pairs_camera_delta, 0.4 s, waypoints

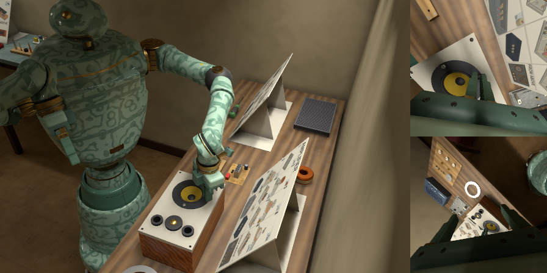R -344 47 899, 28 90 33, -44 -18 88, 96. L 7 185 1086, -1 79 62, 47 55 -69, 8. Base. Camera 963, 0 -78 -62

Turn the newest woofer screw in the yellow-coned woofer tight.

R: position x=+0 y=+0 z=+0 | L: position x=-1 y=+0 z=-1 rotation rx=-0.9 ry=+43.0 rz=+34.0 grip=-8 | base forward=+0 left=+0 turn_left=+0.0
